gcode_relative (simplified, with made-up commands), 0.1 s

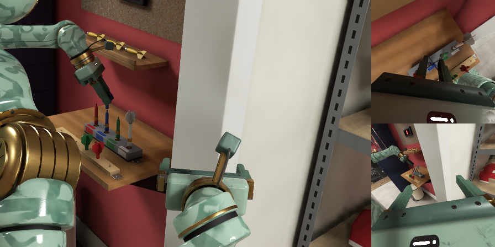R 367 -302 264, 63 75 -17, 77 -64 0, 110. L 566 328 138, 40 -37 -84, -68 -74 0, 25. Base. Camera -90 -760 616, 61 69 -39, 77 -63 9

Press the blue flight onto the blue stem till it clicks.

T2 G91 G1 X0.2 Y0.0 Z-2.1 A0.0 B0.0 C0.0 S0.0
